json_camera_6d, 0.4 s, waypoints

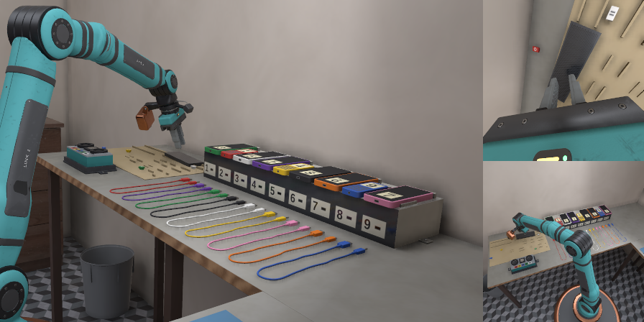R -218 -63 1733, 21 89 41, -31 46 -83, 22. Camera 360, 5 -98 -20
{"arm": {"position": [-0.218, -0.063, 1.733], "rotation": [0.929, -0.050, -0.367, -0.306, 0.458, -0.835], "gripper": 0.022}}

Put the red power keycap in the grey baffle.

{"arm": {"position": [-0.164, -0.055, 1.760], "rotation": [0.879, -0.401, 0.257, 0.399, 0.324, -0.858], "gripper": 0.022}}
